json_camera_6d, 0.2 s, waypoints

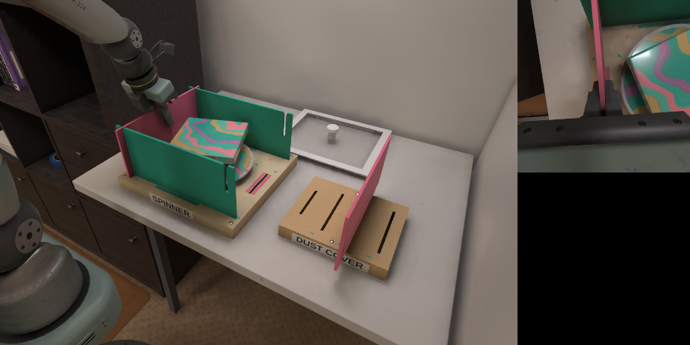R -224 -127 815, 17 56 81, 86 31 -40, 5. Base. Camera 507, 0 -80 -61
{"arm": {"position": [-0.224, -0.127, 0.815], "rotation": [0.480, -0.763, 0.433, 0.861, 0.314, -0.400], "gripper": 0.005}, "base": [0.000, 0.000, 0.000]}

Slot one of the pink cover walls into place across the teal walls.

{"arm": {"position": [-0.223, -0.124, 0.816], "rotation": [0.479, -0.760, 0.439, 0.861, 0.310, -0.404], "gripper": 0.031}, "base": [0.000, 0.000, 0.000]}
